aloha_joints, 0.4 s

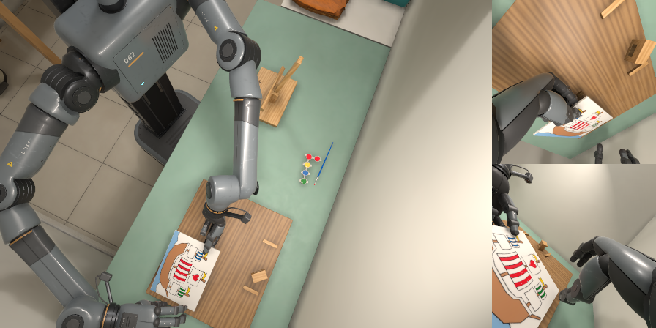R joints 10 84 -29 70 -4 43 80, 605 -509 858, 49 28 -82, 71 42 57, 61, tips 17 5 123, 27 83 125, 6 83 125, -13 40 66. L joints 100 1 -111 45 -31 33 -40, 577 -336 828, 22 -94 -26, 6 -25 97, 0, tips 16 -41 123, 24 -55 124, 6 -55 124, -13 -41 58. Torso joints 507. Camera 637 -241 1654, -15 21 -97, 79 61 1
[1.743, 0.016, -1.931, 0.781, -0.543, 0.580, -0.690, 0.00, 0.016, -0.041, 0.123, 0.024, -0.055, 0.124, 0.006, -0.055, 0.124, -0.013, -0.041, 0.058, 0.173, 1.473, -0.497, 1.220, -0.078, 0.756, 1.395, 0.64, 0.017, 0.005, 0.123, 0.027, 0.083, 0.125, 0.006, 0.083, 0.125, -0.013, 0.040, 0.066, 0.507]

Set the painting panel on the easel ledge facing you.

[1.816, 0.062, -1.904, 0.824, -0.544, 0.621, -0.649, 0.00, 0.022, -0.074, 0.106, 0.023, -0.039, 0.117, 0.006, -0.038, 0.115, -0.013, -0.041, 0.058, 0.199, 1.521, -0.500, 1.216, -0.078, 0.778, 1.445, 0.59, 0.017, 0.009, 0.123, 0.027, 0.083, 0.125, 0.006, 0.083, 0.125, -0.013, 0.040, 0.067, 0.507]
